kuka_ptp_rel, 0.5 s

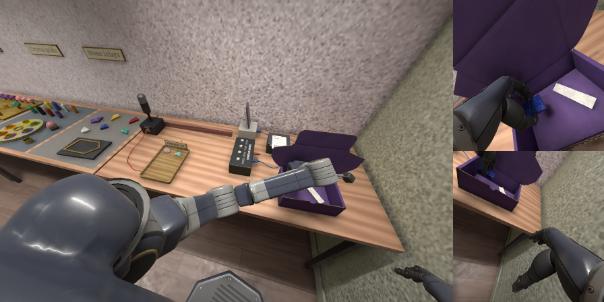R joints 94 13 -52 136 35 -109 -18, 324 -322 130, 0 0 -100, 100 0 0, 96, tips 15 -12 123, 21 106 124, 4 106 125, -13 107 122, -28 104 102. L joints -14 50 -39 68 -5 -93 64, 578 -34 83, 2 1 -100, -95 -32 -2, 34, tips 15 -20 124, 23 -68 125, 6 -69 125, -10 -42 56, -22 -42 51. Torso joints 562. Base. Head 30 44. Camera 104 40 627, 62 36 -70, 50 -87 0

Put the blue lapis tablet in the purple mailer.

R: PTP_REL {A1 -0.02, A2 0.05, A3 0.02, A4 0.02, A5 0.04, A6 -0.03, A7 0.06}
L: PTP_REL {A1 0.37, A2 -3.83, A3 -2.43, A4 -4.80, A5 -1.24, A6 7.54, A7 3.77}
L: GRIP(18.9)
